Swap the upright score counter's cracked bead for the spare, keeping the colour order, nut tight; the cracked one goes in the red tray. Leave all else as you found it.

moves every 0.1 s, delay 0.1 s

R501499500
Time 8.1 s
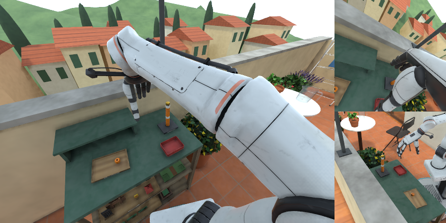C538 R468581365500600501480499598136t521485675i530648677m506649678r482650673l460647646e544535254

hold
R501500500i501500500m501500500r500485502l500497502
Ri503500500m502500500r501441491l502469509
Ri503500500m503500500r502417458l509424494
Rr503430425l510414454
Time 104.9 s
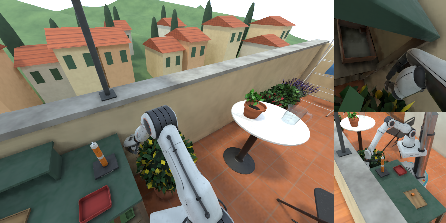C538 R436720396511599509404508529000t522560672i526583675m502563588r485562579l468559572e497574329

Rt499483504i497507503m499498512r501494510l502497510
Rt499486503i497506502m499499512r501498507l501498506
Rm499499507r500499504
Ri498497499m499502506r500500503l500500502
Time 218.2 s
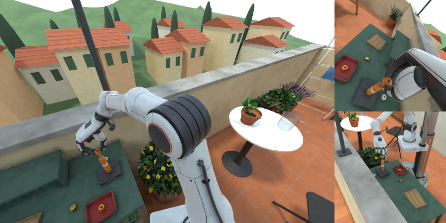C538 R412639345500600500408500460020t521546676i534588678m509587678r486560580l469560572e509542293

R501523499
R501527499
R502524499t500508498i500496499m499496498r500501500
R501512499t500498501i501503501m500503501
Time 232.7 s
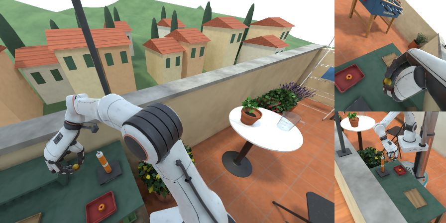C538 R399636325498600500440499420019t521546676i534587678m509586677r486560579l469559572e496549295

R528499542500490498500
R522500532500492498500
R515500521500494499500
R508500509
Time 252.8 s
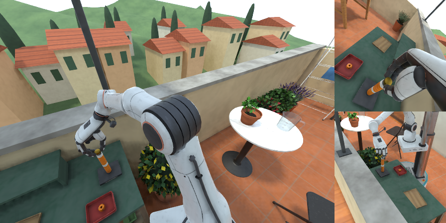C538 R412640345502600499409501458018t520547676i534587678m509586678r486558581l469558574e505545296

R503498498502538501500
R502498498502533501500
R502498498502526501500r499502499
R502498498502522500500
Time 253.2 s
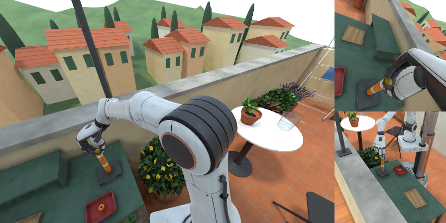C538 R412640344500600499400500510018t520547676i534587678m509586678r486560580l469559572e515538284

R502499499502521500500
R502499499501520500500
R502498499501520500500
R502499498501519499500
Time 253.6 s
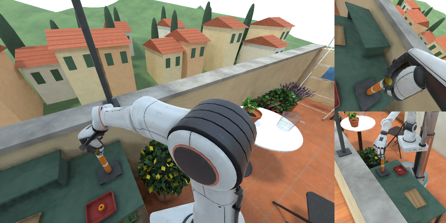C538 R412640344500600499408500540018t521547676i534587678m509586678r485561579l469559572e519536278

R502499498501518499500
R502499498501518500500
R502499498501519500500
R501499499501519499500
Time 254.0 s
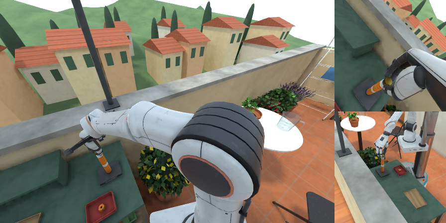C538 R412640344499600499423500564018t521548676i534587678m509586678r485561579l469559572e521535275

R501499499501521499500
R501499498501523499500
R501499499501524499500
R501499499501525499500
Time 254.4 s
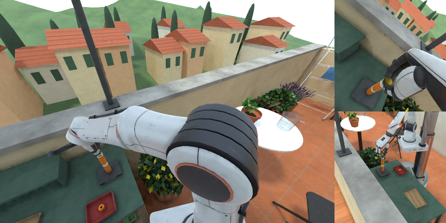C538 R412640344500600499448500585018t521548676i534587678m509586678r485561579l469559572e519536274

R501499499501533499500
R501499499500543499500
R501499499500547498500
R500499499501548498500
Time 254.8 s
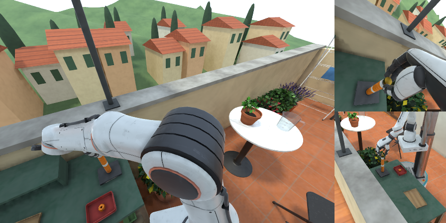C538 R412639344499600499500501600018t522548676i534587678m509586678r485561579l469559572e510538275

R500499499501548498500
R501499500500548498500
R501499500499548498500
R501499500499547499500
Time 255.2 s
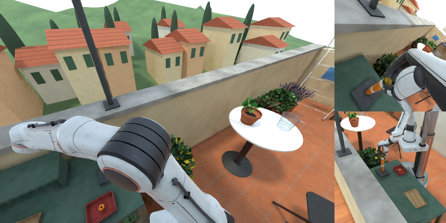C538 R412639344499600500565500576018t522547676i534587678m509586678r485561579l469559572e491547281

R501499500500545499500
R501499500500541499500
R501499500499538499500
R501499500499526500500
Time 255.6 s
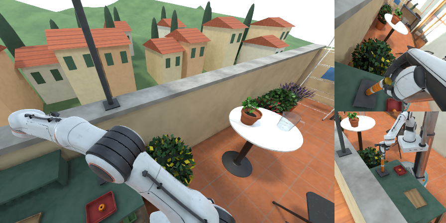C538 R411639344500600501598500521018t522547676i534587678m509585678r485561579l469559572e476562290

R501499500499511500500
hold
R502499499
hold
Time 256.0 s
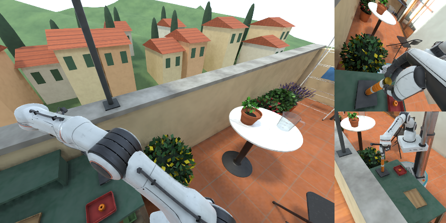C538 R411640344500600500600500504018t521547676i534587678m509585678r485561579l469559572e472569294

Rt503512497i498491498m500496499
R502499499500499500500t501505499i499496499m500499500
R502499499500498500500t500499500i500501500m500501500
R502499499500498500500
Rt500499500i500502500m500502500
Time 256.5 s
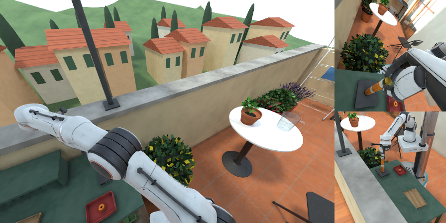C538 R411640344500600500600500506021t521545677i534588679m509586678r485561579l469559572e472568294

Rt500498500i500502500m500503500
R502499500500499500500t500496500i500505500m500505500r500500501l500500501
R502499499500486500500t500492500i500506500m500507500r500499502l500499502
R502499499500470500500t500495500r500497508l501497507
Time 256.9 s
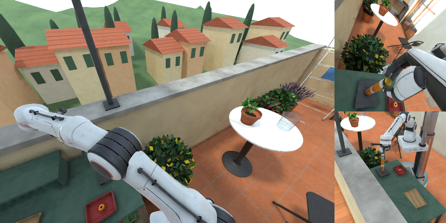C538 R411640344500600500600500510028t521542677i534592679m509590678r485561580l468559573e472568294

R501498498500461501500r500498505l501498505
R502498498501456501500r501496506l501498507
R502497498501454501500i499500499r501497505l501499506
R502497498500453501500
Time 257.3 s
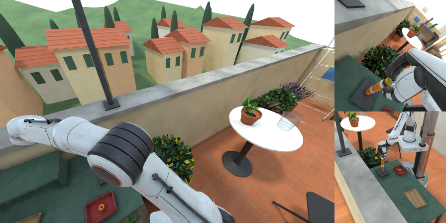C538 R412640344501600499576500565036t521538677i534595679m509595678r486557588l469556580e482555285

R502497499500453501500r500500503
R502498499501453502500r500501502l501500501
R502498499501452502500
R503498499500455502500r499501502
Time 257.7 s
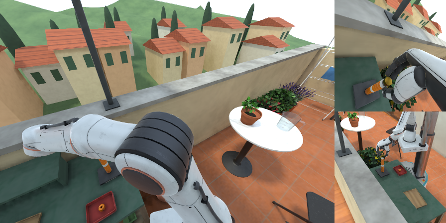C538 R412640344501600499516500599036t521538677i533595678m509595678r486556592l470556584e500542278

R503497500500458502500
R502497500500461502500
R502498500500465502500
R502498501500473502500
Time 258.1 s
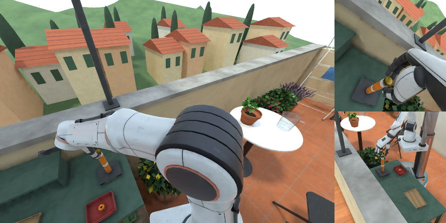C538 R412640344502600500454501589036t521538677i533595678m509595678r486557593l470556584e515536275

R502498501500480502500
R501498501500482502500
R502498501499482501500
R502498501499482501500
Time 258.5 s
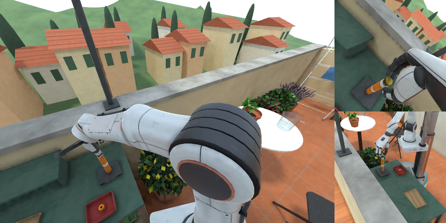C538 R412640344501600500428501570036t521538677i533595678m509595678r486557593l470556584e520535275

R501498501500482502500
R501499501500482501500
R501498501499482501500
R501498501499482501500
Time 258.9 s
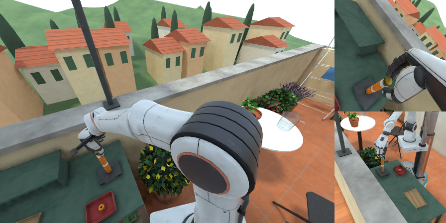C538 R412640344501600501412501548036t521538677i533595678m509595678r486557593l470556584e520536276

R501499501499482501500
R501499501499481501500
R501499501499479501500
R501499500499475501500
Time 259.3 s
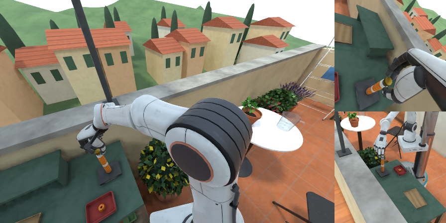C538 R412640344501600501402501521036t521538677i533595678m509595678r486557593l470556584e518536279

R500498500499472501500
R500498501499470501500
R500499501498464500500
R501500501498459500500
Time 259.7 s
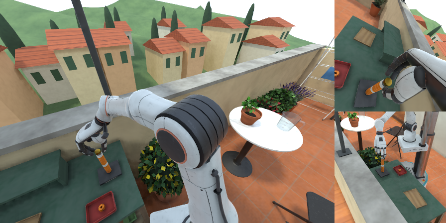C538 R412639344500600502403500477036t521538677i533595678m509595678r486557593l470556584e513539287

R500500501498455500500
R500499501498453500500
R500499500499453499500t500504500i500497500m500496500
R501500500499456499500t500510500i500492500m500490500
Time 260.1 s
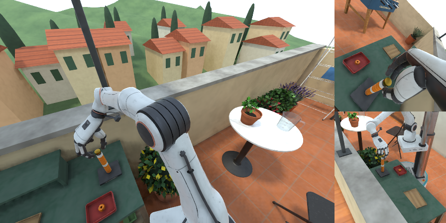C538 R412639345498600501439500421036t521538677i533595678m509595678r486557593l470556584e501549300

R500500499498458498500t500511500i500489500m500489500
R500500499498469498500t500505500i500494500m500495500
R500500499499487498500t500501499i500501500m500499499
Rt500507498i499498499m500498499r500501499l500500499
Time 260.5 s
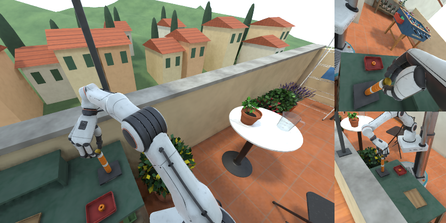C538 R411639345498600500487500401021t522545677i534588678m509586679r486557593l470556584e488562309

Rt501513496i499495498m500495497r500500496l500500496
Rt501516495i499493498m500493497l501500496
Rr500500496l501501496
R502499499500511499500i499493498r500501496l501501496
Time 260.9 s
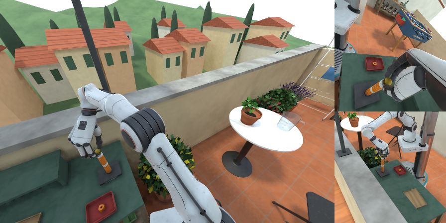C538 R411640345499600500487500401019t522546676i533588678m509586678r486557590l470556581e487563309

R502499499500528499500r500501496
R503499499501539500500r500501496l500501497
R503498499501545501500r500501496l500501497
R503498499501548501500
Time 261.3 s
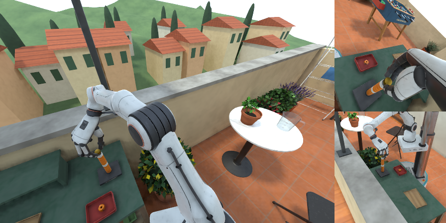C538 R412640345502600500447501415019t520547676i534587678m509586677r486558585l470557576e494556306

R503498499501548502500r500501497l500501497
R503498498502547502500
R503498498502543502500t503515496r499502498l500501498
R503499498502538501500
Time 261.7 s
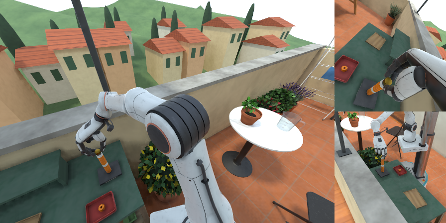C538 R412640345501600499405501470019t520547676i534587678m509586678r486559581l469559573e508543293

R503499498502533501500
R502499498502528501500t504514496r500502499
R502499498501523500500
R502499498501521500500
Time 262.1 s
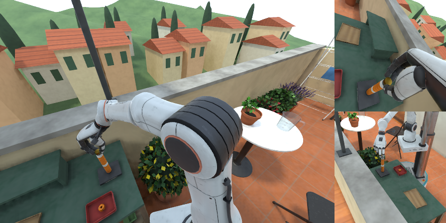C538 R412640344500600499401500517019t520547676i534588678m509586678r486561580l469559573e516537282

R502499498502520500500
R502499498502520500500
R502499498501519500500
R502499498501519500500
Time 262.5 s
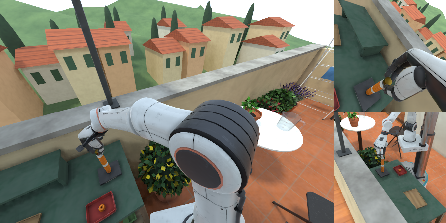C538 R412640344500600500411500545019t521547676i534588678m509586678r486561580l469559572e520536277

R501500498501518499500
R501499498500518499500
R501499498500518499500
R501500498501520499500
